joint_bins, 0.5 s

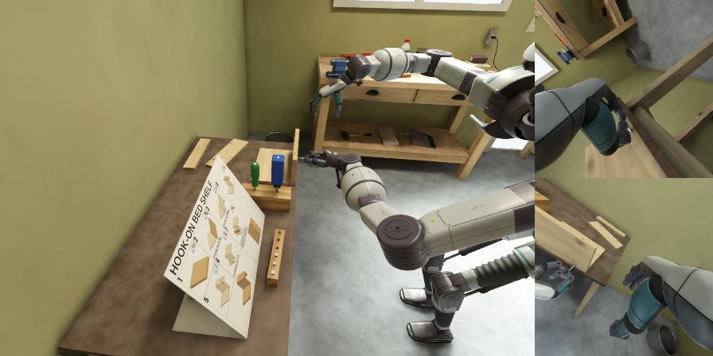R joints 114 84 -80 115 69 -61 36, 682 -470 165, 1 0 -100, 100 0 1, 90, tips 21 3 153, 30 113 155, 6 113 154. L joints 93 14 -92 96 -14 -38 -16, 769 -285 12, 98 -17 -11, 19 95 24, 0, tips 25 -46 133, 28 -68 136, 9 -56 78. Torso joints 371. Base. Camera 812 788 727, 10 -78 -62, -99 -13 1

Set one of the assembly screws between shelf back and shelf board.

128 128 128 128 128 128 128 194 128 128 128 128 128 128 128 128 128 128 128 128 127 128 129 128 0 128 128 128 128 128 128 128 128 128 128 128 128 128
